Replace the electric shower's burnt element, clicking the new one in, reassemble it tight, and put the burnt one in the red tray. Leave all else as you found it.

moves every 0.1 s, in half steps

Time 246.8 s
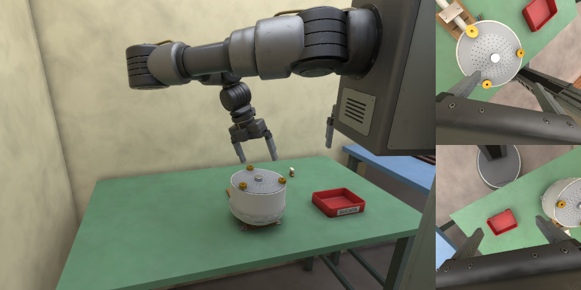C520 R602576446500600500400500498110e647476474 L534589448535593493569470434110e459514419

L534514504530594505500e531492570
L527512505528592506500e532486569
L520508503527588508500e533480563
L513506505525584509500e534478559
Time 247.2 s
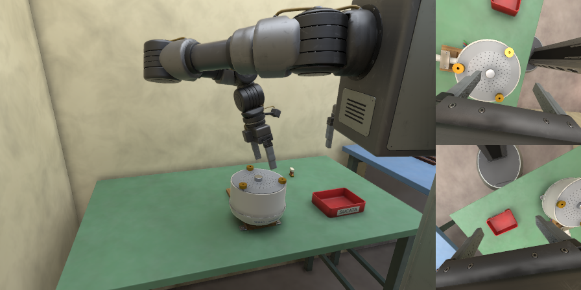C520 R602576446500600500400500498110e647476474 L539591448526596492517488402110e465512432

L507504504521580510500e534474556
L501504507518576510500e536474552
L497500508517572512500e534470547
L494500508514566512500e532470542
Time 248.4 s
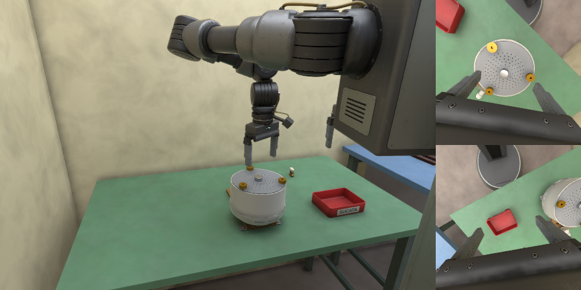C520 R602576446500600500400500498110e647476474 L536591453501600500422500437110e480497452

L496498501500510503500
L499498501
hold
hold
hold
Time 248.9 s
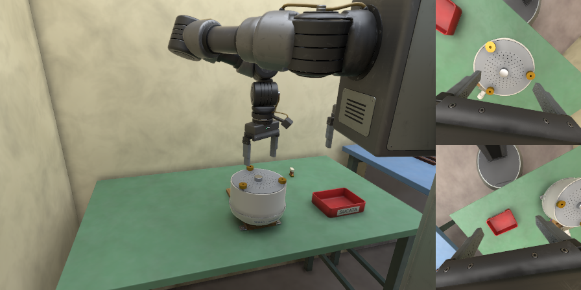C520 R602576446500600500400500498110e647476474 L536591453500600499420500440110e481497452

B501500502
B504500511
B508500524
B513500537
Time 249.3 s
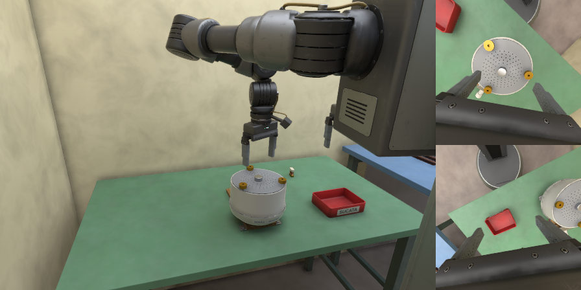C520 R600576447500600500400500494110e644476477 L533591452500600500422500437110e478497449

L496502501 B518501548
L496502501 B522501558
B525501566
R497500500 L499500498 B526502572
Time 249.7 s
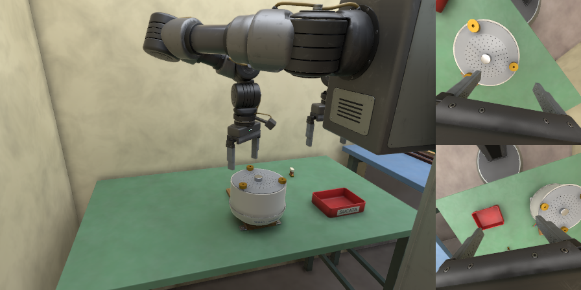C520 R585576454500600500402500478110e624476489 L519591447500600499434500425110e465497435

B527502576
B528502576
B528502574
B526502571
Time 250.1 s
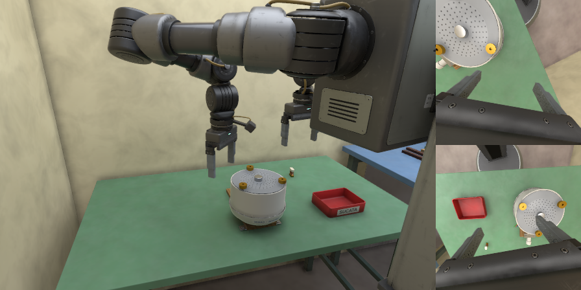C520 R565576457500600500410500456110e595476501 L502591435500600500453500412110e452497411

B524502566
B521501557
B518501546
R504498499 B514501536
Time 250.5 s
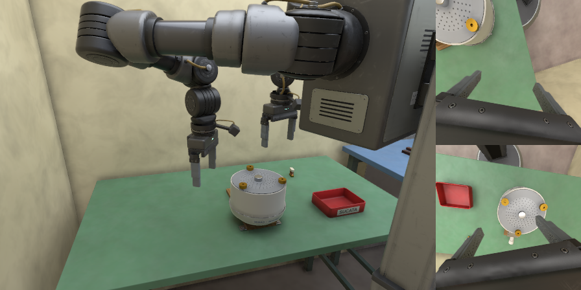C520 R548576457500600500419500441110e570476505 L490591424501600500469500405110e446497392

L502498502500500502500 B509501524
B504500511
R506500501 L504498502
hold
